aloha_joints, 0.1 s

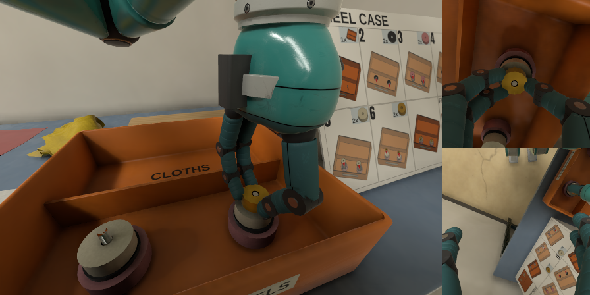R joints 111 52 -49 114 123 -110 7, 293 -83 343, 0 0 -100, 0 100 0, 126, tips 0 -75 146, 12 74 147, -12 74 147. L joints 69 53 -58 137 -98 100 -11, 289 129 69, 0 1 -100, -27 -96 -1, 18, tips 0 17 145, 12 -20 146, -12 -15 146. Torso joints 482. Base. Head 45 30. Camera 172 64 202, 61 61 -50, 71 -71 0
[1.211, 0.918, -1.008, 2.385, -1.713, 1.745, -0.183, 0.14, 0.000, 0.017, 0.145, 0.012, -0.020, 0.146, -0.012, -0.015, 0.146, 1.929, 0.904, -0.849, 1.998, 2.148, -1.917, 0.128, 1.00, 0.000, -0.075, 0.146, 0.012, 0.074, 0.147, -0.012, 0.074, 0.147, 0.482, 0.000, 0.000, 0.000, 0.786, 0.523]

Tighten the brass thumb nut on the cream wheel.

[1.214, 0.916, -1.010, 2.382, -1.713, 1.744, -0.206, 0.02, 0.000, -0.009, 0.131, 0.012, 0.005, 0.135, -0.012, 0.004, 0.137, 1.929, 0.904, -0.850, 1.997, 2.148, -1.918, 0.127, 1.00, 0.000, -0.075, 0.146, 0.012, 0.074, 0.147, -0.012, 0.074, 0.147, 0.482, 0.000, 0.000, 0.000, 0.786, 0.523]
